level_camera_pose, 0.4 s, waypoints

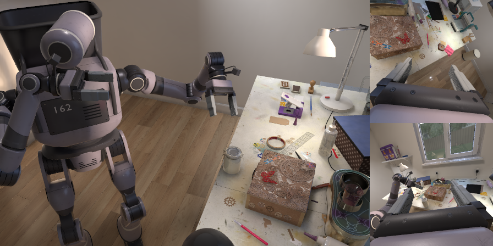R -229 470 829, 100 7 5, 5 1 -100, 94. L 145 677 992, 15 69 -71, -82 -31 -48, 94. Camera 995, 0 59 81, 100 0 0
R443618457600507505505501400094 L536669498515569429418469452094

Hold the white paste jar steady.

L543690505513592464440479423094
